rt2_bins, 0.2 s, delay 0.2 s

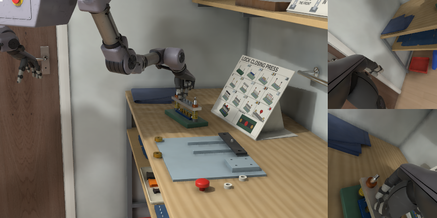R 660 -233 99, 4 1 -100, 100 3 4, 6, tips 15 34 124, 21 55 126, 5 56 125, -12 43 56, -28 40 51. L 320 340 175, 0 0 -100, -100 0 0, 96, tips 15 12 123, 26 -105 124, 5 -106 125, -16 -106 122, -40 -102 103. Base. Camera -1105 -1124 589, 84 47 -27, 49 -87 1

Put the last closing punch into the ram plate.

0 128 128 128 128 128 128 235 128 128 128 128 131 129 128 129 128 128 128 128 128 128 128 128 128 128 128 128 128 0 128 128 128 128 128 128 128 128 128 128 128 128 128 128 128 128 128 128
